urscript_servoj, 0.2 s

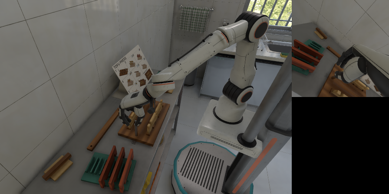R joints -54 8 110 -52 46 55, 463 427 181, 1 -2 -100, 97 23 1, 23, tips 21 44 177, 33 89 178, 9 88 178, -14 57 94, -30 56 84. Torso joints 499. Base. Camera 113 884 799, 40 -67 -63, -86 -51 0
servoj([-0.9456, 0.1441, 1.9252, -0.9148, 0.7995, 0.9630])
rq_move(212)
set_thumb([0.021, 0.044, 0.177])
set_index([0.033, 0.089, 0.178])
set_middle([0.009, 0.088, 0.178])
set_ring([-0.014, 0.057, 0.094])
set_little([-0.030, 0.056, 0.084])
set_torso([0.499])
set_base([0.000, 0.000, 0.0000])

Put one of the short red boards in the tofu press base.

servoj([-0.9796, 0.2644, 1.7691, -0.8837, 0.8220, 0.9257])
set_thumb([0.021, 0.045, 0.176])
set_ring([-0.014, 0.057, 0.093])
set_little([-0.030, 0.056, 0.083])
set_base([0.000, 0.000, 0.0001])
